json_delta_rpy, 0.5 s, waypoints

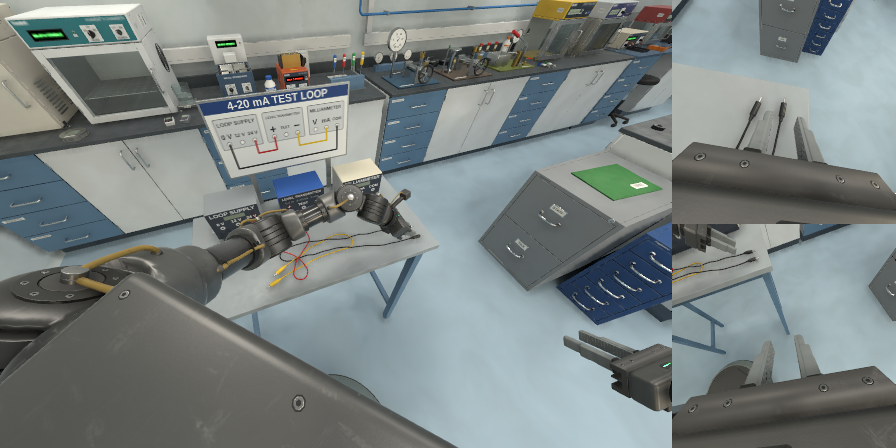R 430 -363 167, 54 46 -71, 64 -76 0, 30. L 666 11 70, 49 -54 -68, -74 -68 0, 31. Head 25 49. Camera 121 31 658, 59 27 -76, 42 -91 0

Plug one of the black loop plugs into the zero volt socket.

{"right": {"position": {"x": -0.4, "y": 0.7, "z": 0.4}}, "left": {"position": {"x": 26.6, "y": -28.6, "z": -55.4}, "rotation": {"roll": 0.1, "pitch": -0.4, "yaw": 0.1}}}
